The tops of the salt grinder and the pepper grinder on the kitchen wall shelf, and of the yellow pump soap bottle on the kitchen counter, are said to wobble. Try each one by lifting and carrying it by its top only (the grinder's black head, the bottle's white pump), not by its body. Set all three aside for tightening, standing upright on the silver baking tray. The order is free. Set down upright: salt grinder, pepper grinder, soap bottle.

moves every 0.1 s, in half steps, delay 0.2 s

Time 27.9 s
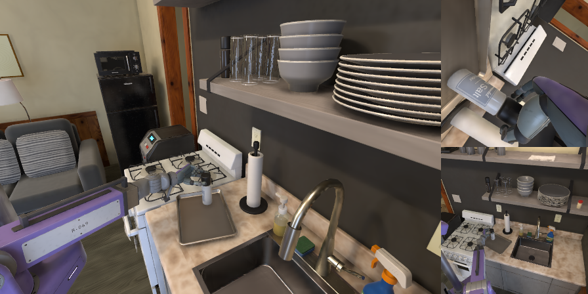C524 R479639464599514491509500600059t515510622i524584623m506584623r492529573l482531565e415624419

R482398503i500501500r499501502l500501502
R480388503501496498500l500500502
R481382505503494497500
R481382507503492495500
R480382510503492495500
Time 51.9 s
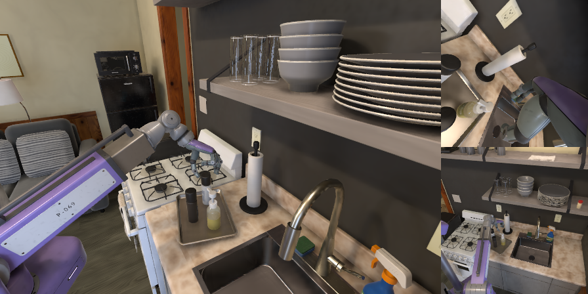C524 R486607424511594467595500531055t515512622i524583623m506583623r491532578l482532570e439567411

hold
hold
hold
hold
hold
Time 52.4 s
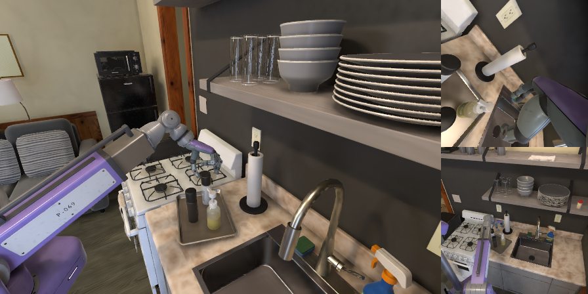C524 R486607424511594467595500531055t515512622i524583623m506583623r491532578l482532570e439567411

hold
hold
hold
hold
hold
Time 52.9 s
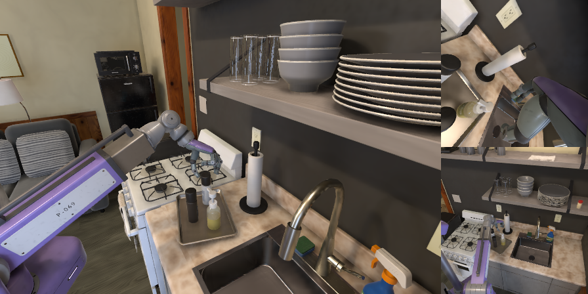C524 R486607424511594467595500531055t515512622i524583623m506583623r491532578l482532570e439567411

done
